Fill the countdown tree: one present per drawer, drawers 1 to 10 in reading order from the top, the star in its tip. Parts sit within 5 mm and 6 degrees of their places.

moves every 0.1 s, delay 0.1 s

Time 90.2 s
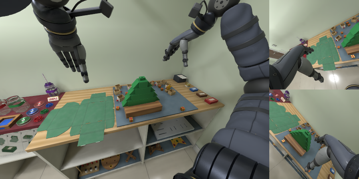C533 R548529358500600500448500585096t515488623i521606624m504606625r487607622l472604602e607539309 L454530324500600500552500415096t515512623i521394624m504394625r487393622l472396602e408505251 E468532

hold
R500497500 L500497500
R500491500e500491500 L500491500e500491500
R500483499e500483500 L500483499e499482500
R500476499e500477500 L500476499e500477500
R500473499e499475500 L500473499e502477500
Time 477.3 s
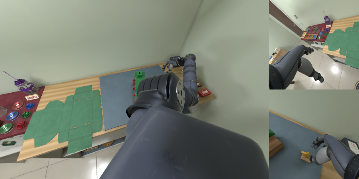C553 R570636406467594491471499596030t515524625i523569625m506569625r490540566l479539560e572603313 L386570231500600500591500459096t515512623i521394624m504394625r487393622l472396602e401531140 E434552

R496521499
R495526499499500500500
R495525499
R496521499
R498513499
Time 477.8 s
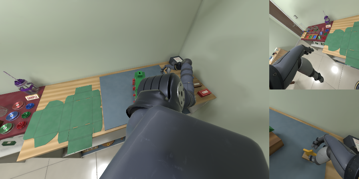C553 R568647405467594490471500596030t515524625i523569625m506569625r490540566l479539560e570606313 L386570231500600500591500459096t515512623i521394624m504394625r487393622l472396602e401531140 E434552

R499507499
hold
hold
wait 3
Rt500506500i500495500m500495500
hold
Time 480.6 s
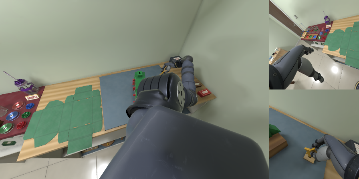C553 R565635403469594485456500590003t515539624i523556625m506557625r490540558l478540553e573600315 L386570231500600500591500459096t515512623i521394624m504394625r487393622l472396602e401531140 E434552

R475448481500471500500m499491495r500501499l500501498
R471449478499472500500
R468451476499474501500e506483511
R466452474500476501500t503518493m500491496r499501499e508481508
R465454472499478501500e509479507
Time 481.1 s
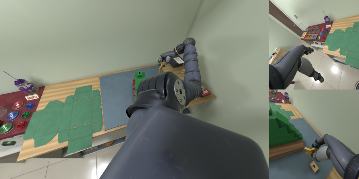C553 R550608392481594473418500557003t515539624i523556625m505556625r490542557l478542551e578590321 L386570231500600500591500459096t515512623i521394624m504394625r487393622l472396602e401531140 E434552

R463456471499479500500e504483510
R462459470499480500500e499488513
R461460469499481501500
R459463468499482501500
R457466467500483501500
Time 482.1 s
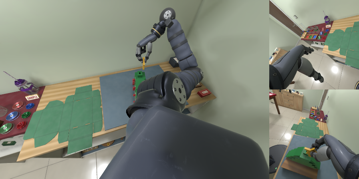C553 R511576360501594466400501498003t515538624i523556625m506556625r490542556l478542551e574581334 L386571231500600500591500459096t515512623i521394624m504394625r487393622l472396602e401531140 E434552

hold
R499501500
hold
R500500500500500500500
hold
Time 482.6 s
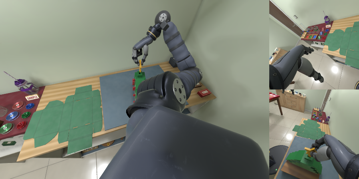C553 R508578357501594466400500496003t515538624i523556625m506556625r490542556l478542551e574582333 L386571231500600500591500459096t515512623i521394624m504394625r487393622l472396602e401531140 E434552

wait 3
R500502499500500501500
R500504499501500502500
R501505499501500503500
R501505499
R501505499500500501500
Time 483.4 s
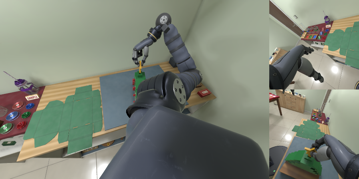C553 R508579357498594467400497496003t515538624i523556625m506556625r490542556l478542551e574583332 L386571231500600500591500459096t515512623i521394624m504394625r487393622l472396602e401531140 E434552

R500505500
R500505500
R500505500
R500506500
R500505500
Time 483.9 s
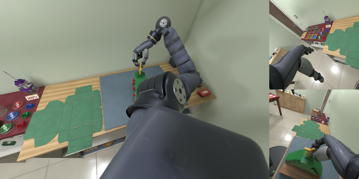C553 R508582357498594467400496496003t515538624i523556625m506556625r490542556l478542551e574585330 L386571231500600500591500459096t515512623i521394624m504394625r487393622l472396602e401531140 E434552

R500504500
R500503500
hold
hold
hold
Rt501509497i499495498m500495498
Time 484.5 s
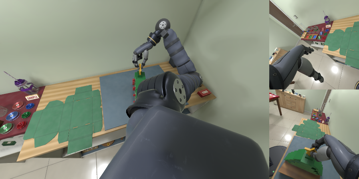C553 R508584357498594467400496496003t515538624i523556625m506556625r490542556l478542551e575586329 L386571231500600500591500459096t515512623i521394624m504394625r487393622l472396602e401531140 E434552

Rt500501500i500499500m500499500
Rt500498500i500501500m500501500
Rt500498500i500503500m500503500
Rt500497500i500504500m500504500
Rt500492500i500508500m500508500r500499502l500499501
Rt500486500i500513500m500513500r501497503l501497503
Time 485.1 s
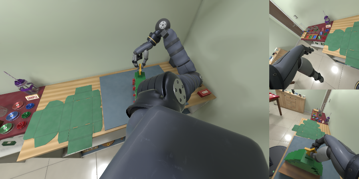C553 R508584357498594467400496496010t515535624i523560625m506560625r490542556l478542551e575586329 L386571231500600500591500459096t515512623i521394624m504394625r487393622l472396602e401531140 E434552

Rr500499506l501498505
hold
Rr500499503l500500502
Rr500500502l500500502
Rr500500502
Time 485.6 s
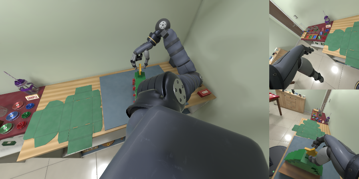C553 R508584357498594467400496496035t515522624i523572625m507572625r490540563l478539556e575586329 L386571231500600500591500459096t515512623i521394624m504394625r487393622l472396602e401531140 E434552

R500497500r500501503
R500493499r500500502l501500502
R500487499r500500502
R500480500
R500473498l500500501
R501470494e498487511
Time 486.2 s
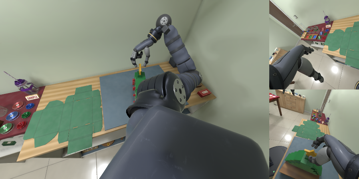C553 R508578357498594467400496496036t515521624i523572625m507572625r490540566l479539559e574584332 L386571231500600500591500459096t515512623i521394624m504394625r487393622l472396602e401531140 E434552

R502471484
R504473470
R505478458
R506486450
R506493454e507507488
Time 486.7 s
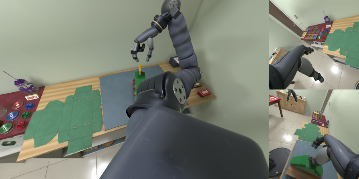C553 R509563342498594467400496496036t515521624i523572625m507572625r490540566l479539559e574581333 L386570231500600500591500459096t515512623i521394624m504394625r487393622l472396602e401531140 E434552

R505496467
R503498481
R501500493
hold
hold
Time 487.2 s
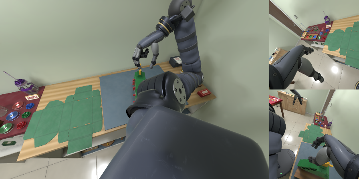C553 R511561330498594467400497496036t515521624i523572625m507572625r490540566l479539559e575583331 L386570231500600500591500459096t515512623i521394624m504394625r487393622l472396602e401531140 E434552

hold
hold
hold
hold
R500500500
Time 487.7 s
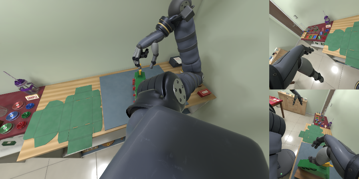C553 R511561330498594467400496496036t515521624i523572625m507572625r490540566l479539559e575583331 L386570231500600500591500459096t515512623i521394624m504394625r487393622l472396602e401531140 E434552

hold
hold
hold
hold
hold
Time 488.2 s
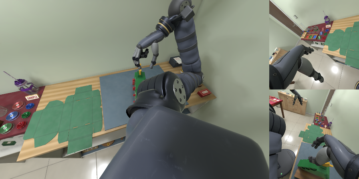C553 R511561330498594467400496496036t515521624i523572625m507572625r490540566l479539559e575583331 L386570231500600500591500459096t515512623i521394624m504394625r487393622l472396602e401531140 E434552

done
